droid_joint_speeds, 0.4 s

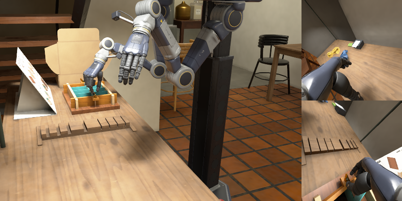R joints 43 5 -18 108 26 -84 -40, 431 -275 868, 0 -1 -100, 94 34 0, 10, tips 14 29 124, 15 65 125, 7 43 74, -10 40 66, -22 39 59. L joints -13 46 6 98 -28 -110 35, 553 197 1071, 9 -13 -99, -74 -67 2, 96, tips 15 12 123, 21 -106 124, 4 -106 125, -13 -107 122, -28 -104 102. Torso joints 624. Base. Camera 1083 1002 1328, -58 -74 -34, -79 61 3

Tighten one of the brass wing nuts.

[0.13, 0.70, -0.19, -0.77, 0.81, -0.81, -1.48, 0.89, 0.000, 0.000, 0.000, 0.000, 0.000, 0.000, 0.000, 0.000, 0.000, 0.000, 0.000, 0.000, 0.000, 0.000, 0.000, 0.00, 0.00, 0.00, 0.00, 0.00, 0.00, 0.00, 0.00, 0.000, 0.000, 0.000, 0.000, 0.000, 0.000, 0.000, 0.000, 0.000, 0.000, 0.000, 0.000, 0.000, 0.000, 0.000, 0.001, 0.000, 0.000, 0.000]
